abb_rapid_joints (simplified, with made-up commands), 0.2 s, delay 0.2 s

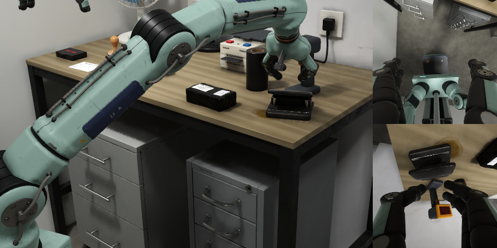R joints 28 38 6 49 -15 61 -131, 805 -573 128, 64 8 -77, 7 98 16, 39, tips 0 -32 177, 15 30 178, -15 30 178. L joints -49 43 -26 31 -74 164 43, 531 -19 349, 0 0 -100, 0 -100 0, 152, tips 0 92 177, 15 -91 178, -15 -91 178. Torso joints 368. Camera -563 -892 589, 83 39 -40, 41 -91 -4
T_ROB_R: MoveAbsJ [27.6,37.6,5.9,49.2,-14.6,60.7,-130.9], v10, fine, tool0;
T_ROB_R: g_MoveTo 39.5;
T_ROB_R: Set_thumb [0.0,-31.8,176.8];
T_ROB_R: Set_index [15.2,30.2,177.8];
T_ROB_R: Set_middle [-15.2,30.2,177.8];
T_ROB_L: MoveAbsJ [-48.8,43.1,-26.5,31.4,-74.2,163.9,43.2], v10, fine, tool0;
T_ROB_L: g_MoveTo 152.3;
T_ROB_L: Set_thumb [0.0,92.0,176.6];
T_ROB_L: Set_index [15.2,-90.6,178.0];
T_ROB_L: Set_middle [-15.2,-90.6,178.0];
Set_torso [368.2];

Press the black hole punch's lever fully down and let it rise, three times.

T_ROB_R: MoveAbsJ [29.4,37.5,7.1,54.6,-12.4,54.5,-130.4], v150, fine, tool0;
T_ROB_R: g_MoveTo 39.9;
T_ROB_R: Set_thumb [0.0,-32.2,176.0];
T_ROB_R: Set_index [15.2,30.5,177.8];
T_ROB_R: Set_middle [-15.2,30.5,177.8];
T_ROB_L: MoveAbsJ [-48.8,43.2,-26.5,31.3,-74.2,164.0,43.1], v10, fine, tool0;
